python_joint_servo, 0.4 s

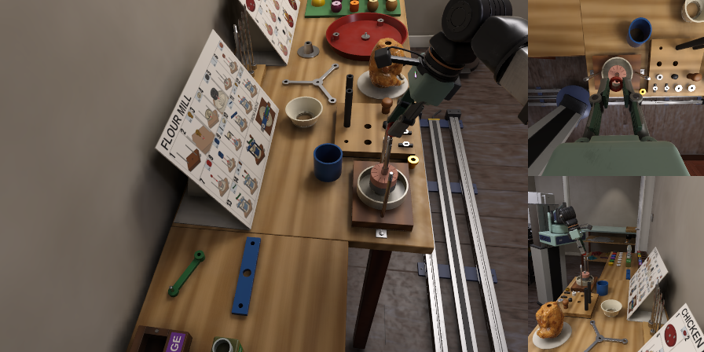R joints 30 97 50 38 18 -87 -61, 592 -226 239, 30 19 -93, 53 -85 0, 21. Torso joints 695. Camera 377 333 779, 48 -44 -76, -76 -64 -11
arm.servo_j([0.518, 1.692, 0.050, 0.038, 0.322, -1.515, -1.063])
arm.gripper.move(0.021)
torso.move(0.695)

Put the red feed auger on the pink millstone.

arm.servo_j([0.521, 1.676, 0.049, 0.037, 0.329, -1.494, -1.054])
arm.gripper.move(0.013)
